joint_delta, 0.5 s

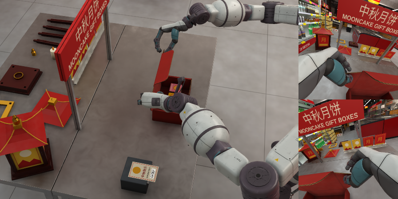R joints 55 52 -34 107 57 -48 65, 776 -212 1011, 16 69 -71, 98 -22 0, 22, tips 22 37 153, 29 78 154, 6 79 154. L joints 91 57 -85 111 37 -37 107, 768 121 1007, 19 -69 -70, -96 -26 0, 13, tips 22 -41 153, 30 -75 155, 6 -74 155. Torso joints 498. Base. Camera 538 1250 2246, 14 -66 -74, -98 -21 0

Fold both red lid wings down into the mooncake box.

R495487495499480503508487t499506500i500491500m500491500 L496493497498485499512487t500493499i500508499m500506499 B500500500
